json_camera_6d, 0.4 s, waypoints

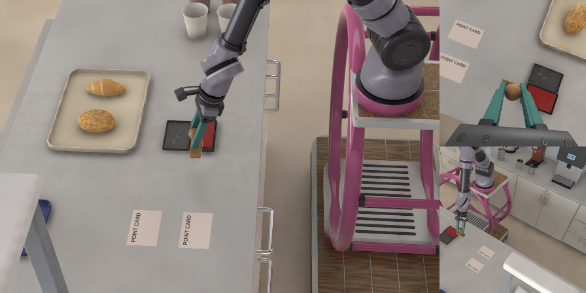R -68 -20 1909, -30 70 65, -20 -71 67, 30. Camera 1484, -3 -68 -73
{"arm": {"position": [-0.068, -0.020, 1.909], "rotation": [-0.932, -0.072, -0.356, -0.202, -0.712, 0.673], "gripper": 0.030}}

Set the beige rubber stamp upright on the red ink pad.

{"arm": {"position": [-0.058, -0.075, 1.967], "rotation": [-0.933, -0.070, -0.353, -0.201, -0.712, 0.673], "gripper": 0.000}}
